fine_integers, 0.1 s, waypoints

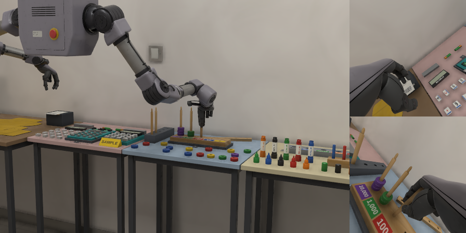R 560 -402 101, 21 11 -97, 86 45 24, 3, tips 15 38 124, 21 59 126, 5 54 125, -12 43 56, -28 40 51. L 439 462 243, 0 0 -100, -100 0 0, 48, tips 15 -15 124, 23 -78 125, 5 -78 125, -11 -40 66, -27 -38 59. Base. Camera -1507 -1339 526, 87 46 -17, 47 -88 1
56049,-40159,10103,15508,25665,3076,310,1533,3835,12361,2148,5906,12605,500,5384,12469,-1175,4261,5562,-2775,4018,5079,43876,46172,24340,22163,-22237,1,4814,1466,-1481,12407,2330,-7794,12502,500,-7796,12499,-1133,-4029,6589,-2710,-3786,5920,0,0,0

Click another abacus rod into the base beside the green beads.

56041,-40111,10499,15514,25689,3090,652,1523,3644,12365,2159,6112,12587,500,5589,12473,-1165,4265,5554,-2734,3945,5128,43906,46209,24337,22210,-22123,-19,4800,1504,-1464,12405,2326,-7798,12499,500,-7777,12506,-1139,-4028,6599,-2717,-3784,5928,18,-14,14
